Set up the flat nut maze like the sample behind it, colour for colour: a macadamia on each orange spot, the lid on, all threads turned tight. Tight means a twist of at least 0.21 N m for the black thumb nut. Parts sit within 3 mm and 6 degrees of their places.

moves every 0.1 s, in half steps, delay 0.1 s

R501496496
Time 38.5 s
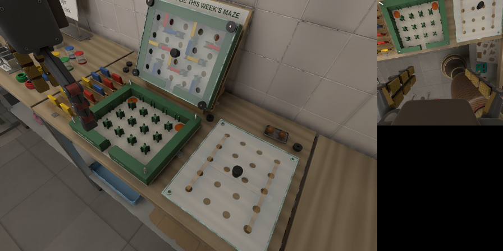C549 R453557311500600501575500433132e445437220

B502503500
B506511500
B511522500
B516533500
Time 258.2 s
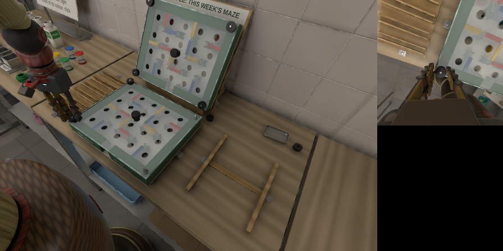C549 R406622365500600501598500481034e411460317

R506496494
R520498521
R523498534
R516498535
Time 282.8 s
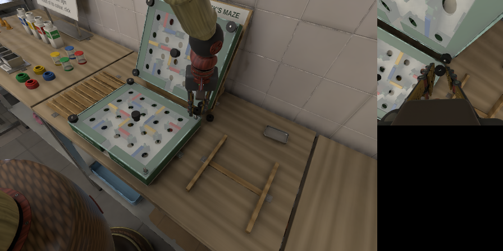C549 R516616375502599516600499497029e467470314

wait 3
R497498497
hold
R495500498
R497500497
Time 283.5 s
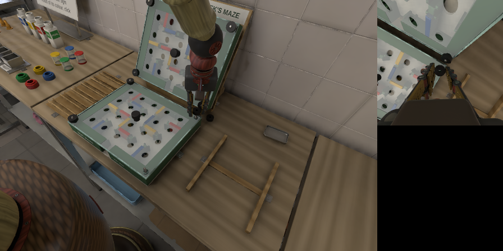C549 R516617375502599516600499497029e467470314

R499504496
R501506497
R499508498
R499510496
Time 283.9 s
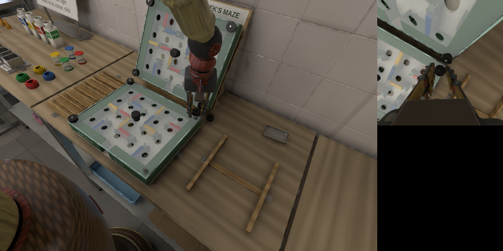C549 R516618375502599516600499497029e468470314

R499508496
R499508496
R499506496
R499504496
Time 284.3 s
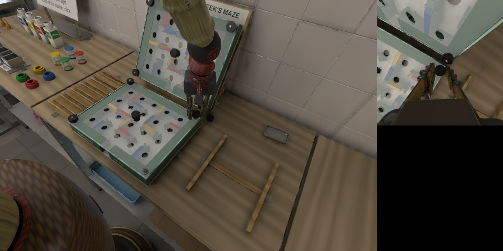C549 R516621375502599516600498497029e468472315

R499504496
R499496496
hold
hold
hold
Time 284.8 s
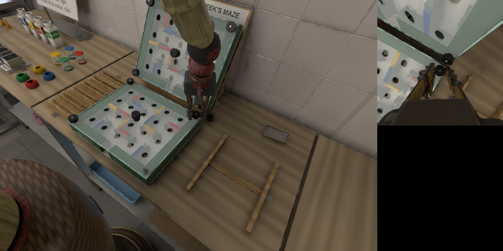C549 R516621375502599516600498497029e469472315

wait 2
R499496496498516501500
R499496496498532501500
R497496497501540502500
R497496497501538502500
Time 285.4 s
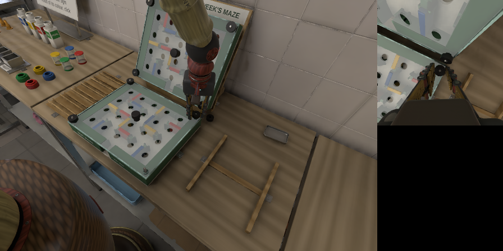C549 R516621375504599515599498487029e468472316

R499496496500524500500
R499496496
hold
hold
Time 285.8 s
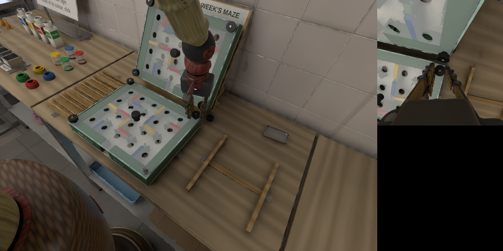C549 R516621375507599515595498469029e467471316

R497502499493502505510
R495506498486502507500
R488508491480500509500
R483508481480500509500
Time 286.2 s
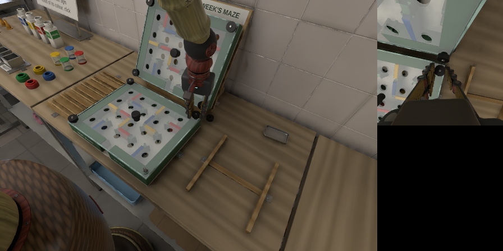C549 R516621375505599510595499468030e468472318

R489502474487500507500
R504494475497500503492
R514494493
R521496518500500500500
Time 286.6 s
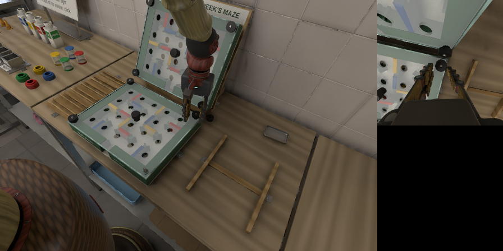C549 R514623371500600500595500468040e469474320

R519498536
R515500537
R507498527
R492496507
